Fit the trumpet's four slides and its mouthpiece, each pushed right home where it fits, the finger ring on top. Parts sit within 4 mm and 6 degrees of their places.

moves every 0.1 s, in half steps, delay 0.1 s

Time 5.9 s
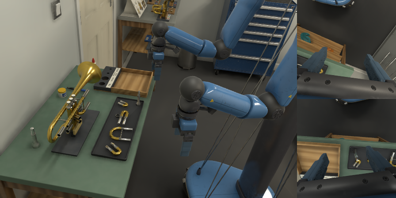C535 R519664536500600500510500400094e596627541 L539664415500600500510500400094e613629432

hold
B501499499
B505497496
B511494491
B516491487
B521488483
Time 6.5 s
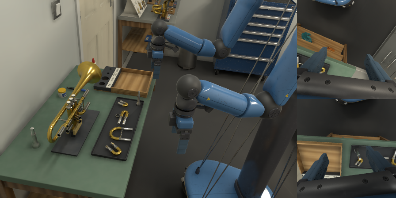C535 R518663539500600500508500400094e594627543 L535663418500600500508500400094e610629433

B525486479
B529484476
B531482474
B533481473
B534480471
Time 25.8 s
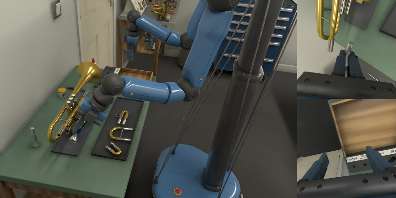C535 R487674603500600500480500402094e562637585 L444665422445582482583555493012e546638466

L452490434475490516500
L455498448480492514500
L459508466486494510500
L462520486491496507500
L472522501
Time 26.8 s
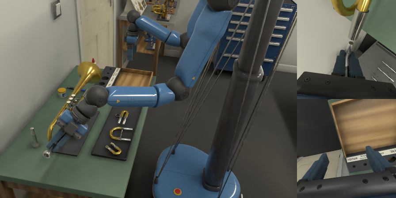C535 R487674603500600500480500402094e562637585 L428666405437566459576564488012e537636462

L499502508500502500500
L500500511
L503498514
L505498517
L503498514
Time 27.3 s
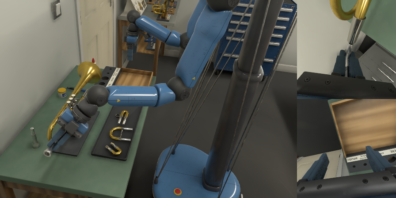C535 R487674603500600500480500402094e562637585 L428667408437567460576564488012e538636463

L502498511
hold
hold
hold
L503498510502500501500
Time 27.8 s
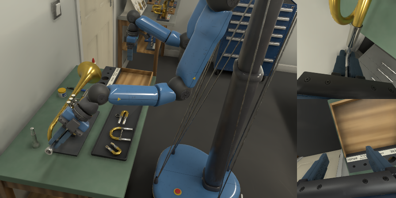C535 R487674603500600500480500402094e562637585 L428667410437566460576564488012e539636464

L504498518
L507496522
L505496521
L506496519
L505496515
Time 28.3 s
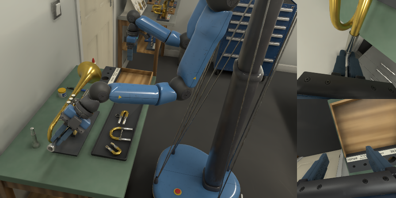C535 R487674603500600500480500402094e562637585 L429667414437567460576564488012e540637465

hold
hold
hold
hold
L502496507500500500539
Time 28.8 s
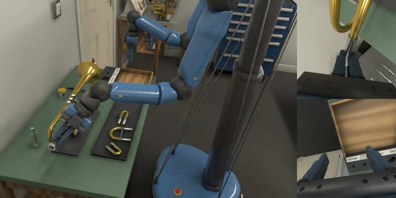C535 R487674603500600500480500402094e562637585 L429667415437566460576564488012e541637466

hold
hold
hold
L502500501
hold
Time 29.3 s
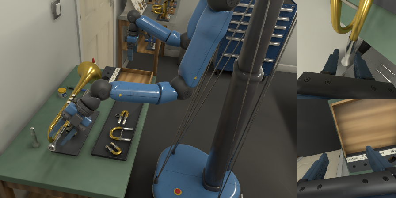C535 R487674603500600500479500402094e562637585 L429666416437566460575565488046e541637466

L512490502503500499500
L534472512503498497500
L560476522511490493500
L579502529526476488500
L586532533535468481500
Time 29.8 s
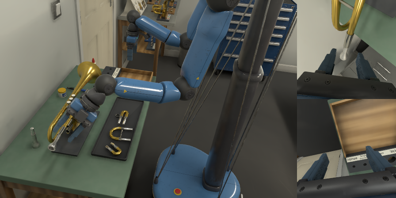C535 R487674603500600500480500402094e562637585 L436663418440570461577563493051e546638468

L583552534539466476500
L580562538539464474500
L577568541538464471500
L576568542536464471500
L576564542536464472500
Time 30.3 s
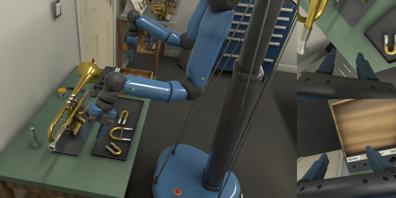C535 R487674603500600500480500402094e562637585 L458676429468591474583540538051e551639470

L574560544535466474500
L564554540530468475500
L550548531525474479500
L533544520516482485500
L519534511510490491500
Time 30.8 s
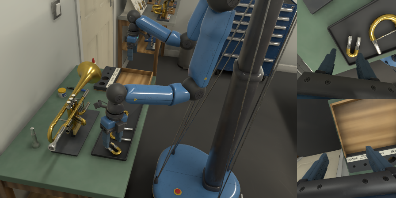C535 R487674603500600500480500402094e562637585 L476692440495600497572506569051e554640470

L507516505
hold
L500498500500500500500
hold
L503504499
L504514499
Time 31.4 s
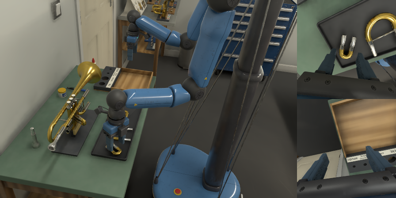C535 R487674603500600500480500402094e562637585 L479696442499600501569500573051e554640470

L504524499
L504530501
L504526501
L503512503
L503502503
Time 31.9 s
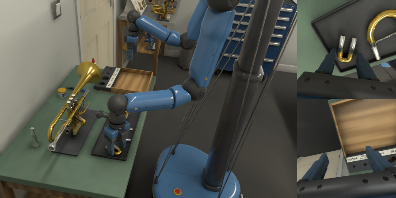C535 R487674603500600500480500402094e562637585 L480702442499600501569500573051e555640470

L504498506
L505504504
L504512501
L502514501
hold
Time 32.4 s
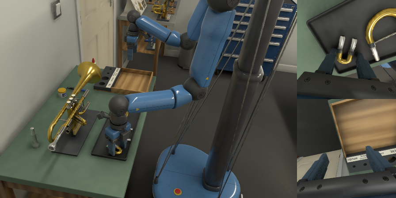C535 R487674603500600500480500402094e562637585 L481704442499600501569500573051e556640471

hold
hold
L500500500
L500500500500498500460
L500500500500498500460
L500500500500500500460
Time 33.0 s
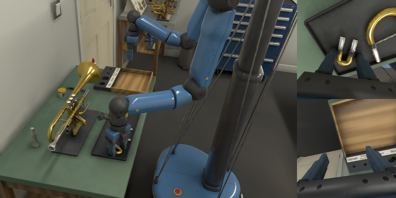C535 R487674603500600500480500402094e562637585 L481705443499600501568500573051e556640471

hold
L500498500500500500460
L500498500500500500490
L498494499499502502490
L492474497501506509490
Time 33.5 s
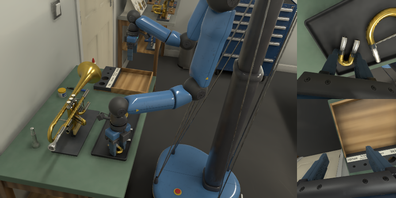C535 R487674603500600500480500402094e562637585 L481705443499600501568500573042e556640471

L484454492502510518500
L469454485502518530500
L456464480502526541500
L451474478500530547500
L449478477497528550500
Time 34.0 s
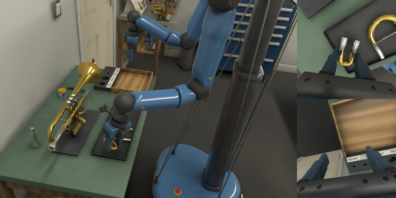C535 R487674603500600500480500402094e562637585 L474696440477597504576515563042e559640472

L450482480497526550500
L450484480495526549500
L449484482492526550500
L449486483490524552500
L447486483487520553500
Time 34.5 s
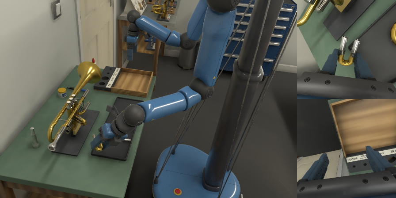C535 R487674603500600500480500402094e562637585 L460691434437577511574554541042e562640473

L449484483487518553500
L450482486486518550500
L451484489485514548500
L450482490486510546500
L454482492484508543500
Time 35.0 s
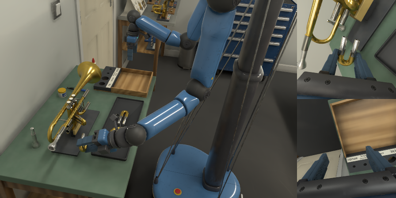C535 R487674603500600500480500402094e562637585 L446687430411542517545587521042e558640469

L457480495482506543500
L458480498483504541500
L457482501483502536500
L457484508485498531500
L461490520491496518500
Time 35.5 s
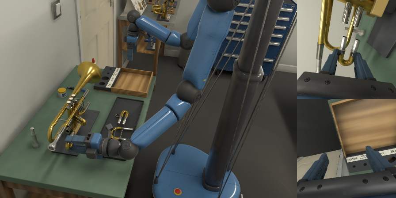C535 R487674603500600500480500402094e562637585 L433682428402508517509600504042e546638460

L466494528495498507500
L482496521
L495498509
hold
hold
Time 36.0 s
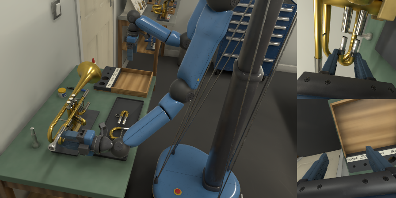C535 R487674603500600500480500402094e562637585 L426680433401500515500600500042e541636459

hold
hold
hold
L501498498
hold
hold
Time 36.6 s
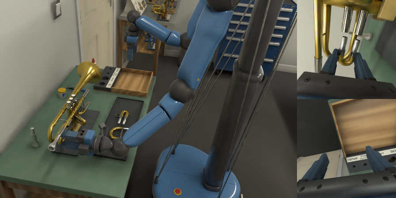C535 R487674603500600500480500402094e562637585 L426680432401500515500600500042e541636459

hold
L499498504506498502500
L497498509508496501500
L500500513506496500500
L502500513502498501500
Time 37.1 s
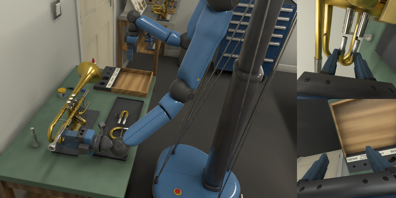C535 R487674603500600500480500402094e562637585 L426680433401499513500600504042e541636460

L505500515
L503498514
L502498511
hold
hold
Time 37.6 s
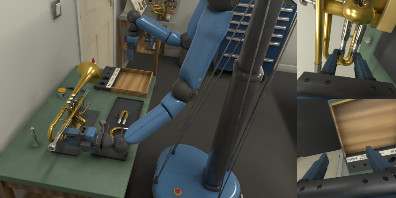C535 R487674603500600500480500402094e562637585 L427680437401499513499600504042e543637462

hold
L501498509
L502498518
L503498522
L503498522
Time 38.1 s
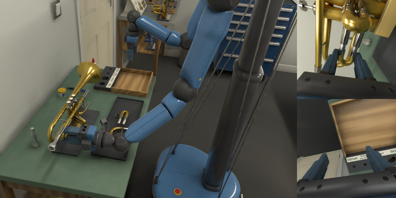C535 R487674603500600500480500402094e562637585 L427680439401499513499600504042e544638463

L502500518
L502500513
hold
hold
hold
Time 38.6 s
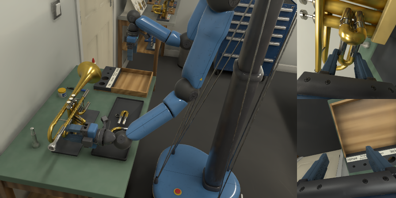C535 R487674603500600500480500402094e562637585 L427680442401499513499600504042e546638465

hold
L500498506500500500513
hold
hold
hold
hold
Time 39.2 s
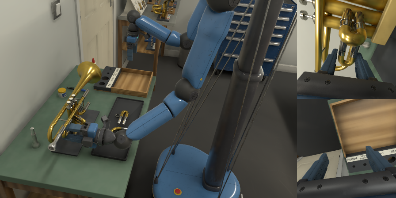C535 R487674603500600500480500402094e562637585 L427680443401499513499600504053e546638465

hold
L517500493500502500500
L550500484497504501500
L569494491485512501500
L568488512467524503500
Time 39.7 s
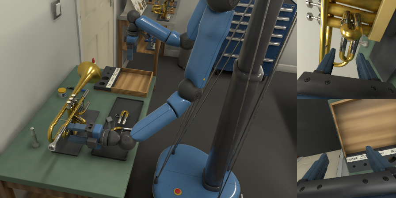C535 R487674603500600500480500402094e562637585 L434680441401499515499600502055e550639466

L557486529456534503500
L548490539455540501500
L542496543456542499500
L537500543455542496500
L534504546455542496500
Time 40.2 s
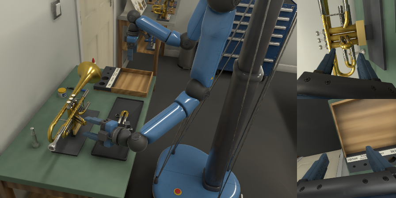C535 R487674603500600500480500402094e562637585 L448678450412512546493593463055e558640469

L534508548455544494500
L531512550456544493500
L527512548456542493500
L527514548456542493500
L528514546456542493500
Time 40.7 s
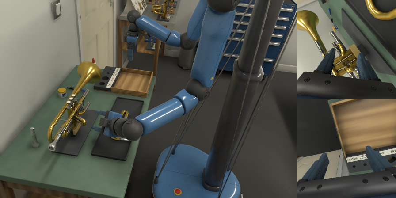C535 R487674603500600500480500402094e562637585 L457681463436541565478571433055e558640470

L527514544456542493500
L527514544458544493500
L525514541458544491500
L525514541458542493500
L524512539458542493500
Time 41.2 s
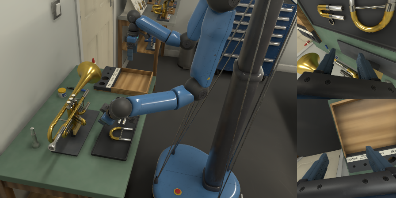C535 R487674603500600500480500402094e562637585 L464685475468572561452543424055e557640471

L524512539456544493500
L525510537457544495500
L528510536457542495500
L526510535458542493500
L524510534458542493500
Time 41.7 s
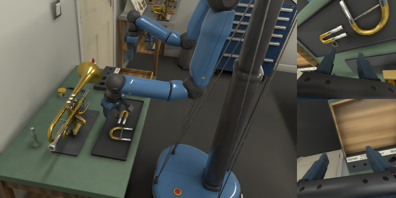C535 R487674603500600500480500402094e562637585 L471688486493594534425517437055e555640473

L524508532457542495500
L524506532457542495500
L523504532457542495500
L523504530456544497500
L523504530456544497500
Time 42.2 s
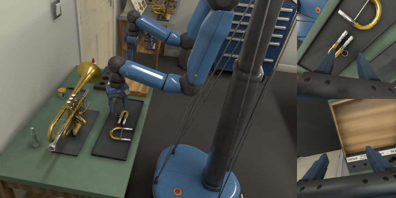C535 R487674603500600500480500402094e562637585 L477690495504600493405502468055e552640477

L522502527456542497500
L519502524458540498500
L516502521462536499500
L514508516466530500500
L509518510475524499500
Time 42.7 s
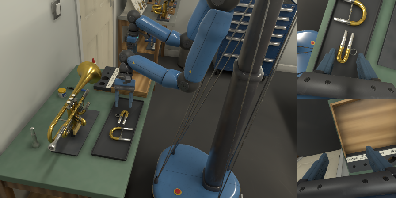C535 R487674603500600500480500402094e562637585 L482691502496589455400499505055e551639483

L504518506485514499500
L501508503494506500500
hold
hold
L503512499
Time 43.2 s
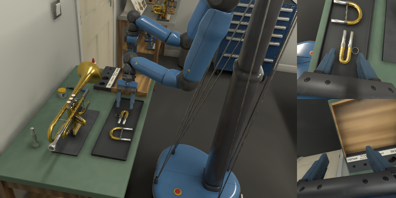C535 R487674603500600500480500402094e562637585 L483694503492584446401500515055e550639485

L503524497
L503530499
L500532500502500501500
L500528500
L500520500
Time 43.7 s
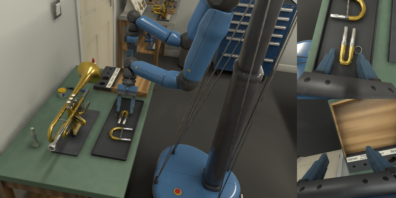C535 R487674603500600500480500402094e562637585 L483701503492584447401500515055e550639485

L500510500
hold
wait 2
L500500500500500500460
L500500500500500500460
L500500500500500500460
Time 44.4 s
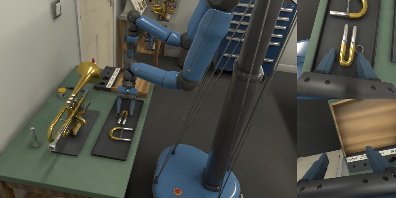C535 R487674603500600500480500402094e562637585 L483703503492584447401500515055e550639485

L500500500500500500460
L500500500500500500463
hold
L495486502500498506500
L485458505498496516500
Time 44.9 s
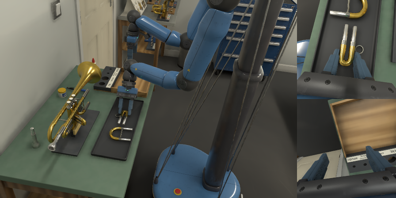C535 R487674603500600500480500402094e562637585 L483703503492584447401500515037e550639485

L470448512497496531500
L455456520497494548500
L444470524499494557500
L442478526502494560500
L442482526503496561500
